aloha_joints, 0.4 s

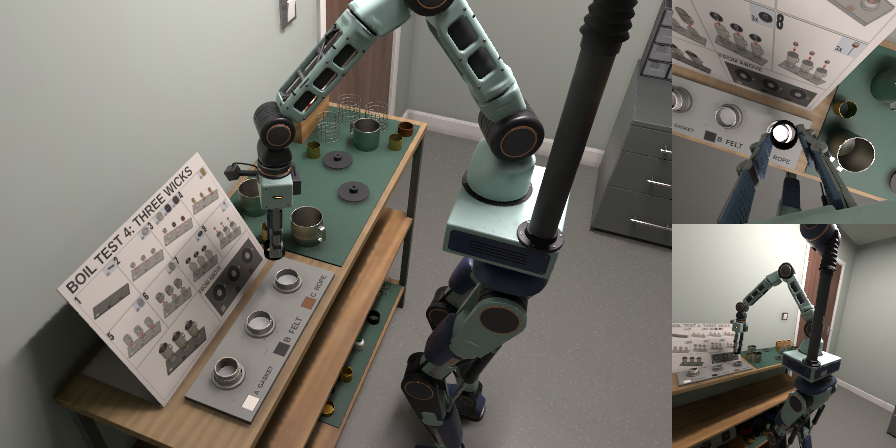R joints -28 29 9 107 -6 40 6, 433 279 130, 5 4 -100, 55 -83 -1, 44. Torso joints 416. Base. Camera -32 1083 1004, 28 -69 -67, -93 -38 0
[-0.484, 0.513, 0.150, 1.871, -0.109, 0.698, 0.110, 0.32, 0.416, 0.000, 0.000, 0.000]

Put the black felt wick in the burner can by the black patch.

[-0.664, 0.654, 0.180, 1.667, -0.151, 0.761, 0.102, 0.26, 0.417, 0.000, 0.000, 0.000]
